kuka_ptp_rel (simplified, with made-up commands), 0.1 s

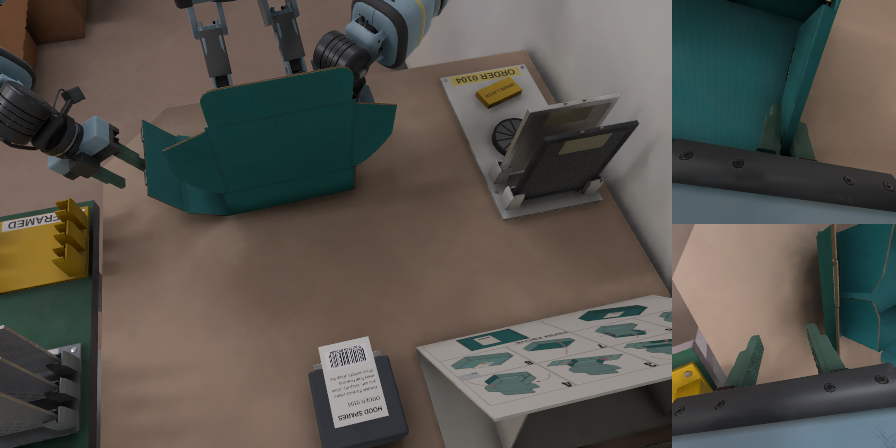R joints 98 62 -69 92 104 -76 29, 535 -317 67, 4 47 -88, 6 88 47, 52. L joints 112 19 -89 82 82 -87 59, 560 75 34, 0 0 -100, 6 100 0, 8. Torso joints 358. Base. Camera 1147 -126 799, -47 15 -87, 31 95 0

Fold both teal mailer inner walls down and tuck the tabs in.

R: PTP_REL {A1 -0.23, A2 -0.48, A3 -0.67, A4 0.57, A5 2.46, A6 2.95, A7 0.14}
L: GRIP(0.0)
